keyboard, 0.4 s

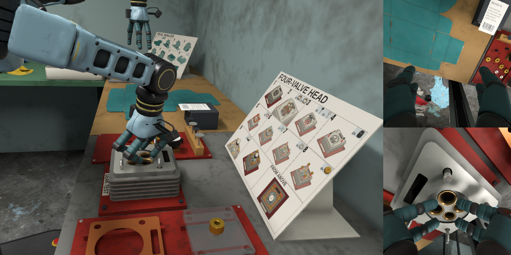R -102 333 586, -16 98 13, -62 0 -78, 27, tips 19 -21 110, 19 21 109, -19 21 109, -19 -21 109. L -197 123 1111, 0 100 0, 48 0 -88, 112, tips 19 66 131, 19 -66 131, -19 -66 131, -19 66 131. Base. Camera 1213, 3 38 92, 100 -7 0

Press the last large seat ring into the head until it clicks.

R> r2
